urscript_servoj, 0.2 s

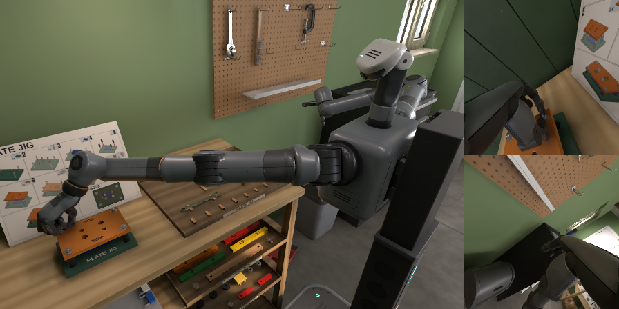R joints 44 104 -56 133 44 -98 105, 475 -470 140, -5 -36 -93, 49 -82 29, 96, tips 17 -13 122, 29 106 123, 6 107 125, -18 107 121. L joints 69 66 -92 27 75 -64 79, 565 775 73, -1 6 -100, 6 -100 -6, 2, tips 17 -31 107, 25 -55 109, 6 -45 64, -14 -43 57. Torso joints 625. Base. Camera -226 828 687, 64 -59 -49, -67 -74 1
servoj([0.7743, 1.8175, -0.9854, 2.3212, 0.7655, -1.7095, 1.8271]) # right
rq_move(0) # right
set_thumb([0.017, -0.013, 0.122]) # right
set_index([0.029, 0.106, 0.123]) # right
set_middle([0.006, 0.107, 0.125]) # right
set_ring([-0.018, 0.107, 0.121]) # right
servoj([1.1987, 1.1479, -1.5986, 0.4635, 1.3111, -1.1237, 1.3798]) # left
rq_move(250) # left
set_thumb([0.017, -0.031, 0.107]) # left
set_index([0.025, -0.055, 0.109]) # left
set_middle([0.006, -0.045, 0.064]) # left
set_ring([-0.014, -0.043, 0.057]) # left
set_torso([0.625])
set_base([0.000, 0.000, 0.0000])

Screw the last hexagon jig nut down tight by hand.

servoj([0.7756, 1.8176, -0.9844, 2.3237, 0.7663, -1.7128, 1.8276]) # right
set_index([0.029, 0.106, 0.124]) # right
servoj([1.1465, 1.2107, -1.4743, 0.5699, 1.2113, -1.1175, 1.3654]) # left
rq_move(255) # left
set_thumb([0.020, -0.046, 0.100]) # left
set_index([0.024, -0.039, 0.098]) # left
set_middle([0.006, -0.045, 0.063]) # left
set_ring([-0.013, -0.043, 0.057]) # left
set_base([0.000, 0.000, 0.0002])
